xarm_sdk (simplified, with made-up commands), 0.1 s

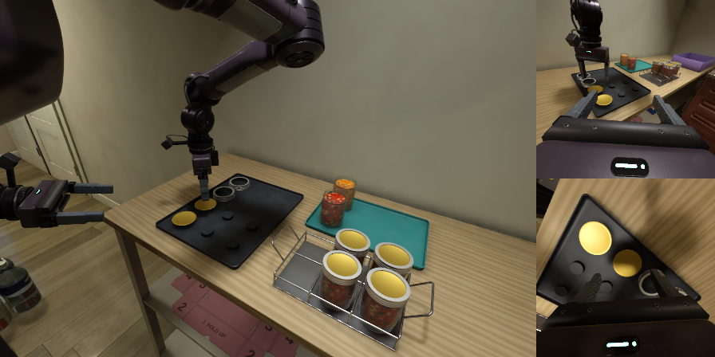R 396 -277 80, 0 0 -100, 100 0 0, 88. L 244 -65 156, 12 -98 -18, -99 -12 0, 100. Base. Camera -285 -307 476, 85 -20 -48, -22 -98 3
right.set_servo_cartesian([396.5, -277.0, 79.6, 179.9, 0.0, 90.2])
right.set_gripper_position(681)
left.set_servo_cartesian([244.0, -65.4, 156.1, -179.3, -79.8, -83.9])
left.set_gripper_position(774)
base.move(0.0, 0.0, 0.0)

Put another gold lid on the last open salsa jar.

right.set_servo_cartesian([400.1, -274.0, 79.3, 179.9, 0.1, 90.3])
left.set_servo_cartesian([248.1, -62.5, 155.2, -179.6, -79.9, -83.5])
base.move(-0.2, -0.2, 0.0)
